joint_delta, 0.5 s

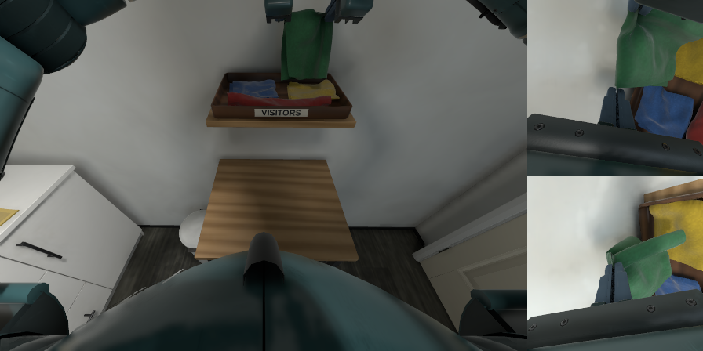R joints 108 34 -77 86 -118 75 141, 643 -151 548, 84 8 -54, -54 1 -84, 2. L joints 115 5 -87 66 63 -73 -27, 643 -35 548, 83 -10 -54, -55 -1 -84, 1. Torso joints 430. Base. Head 0 48. Camera 108 0 596, 67 0 -74, 0 -100 0

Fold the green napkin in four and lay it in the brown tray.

R464478488447451430489501 L467479476439459568489501 B500500500 E501500
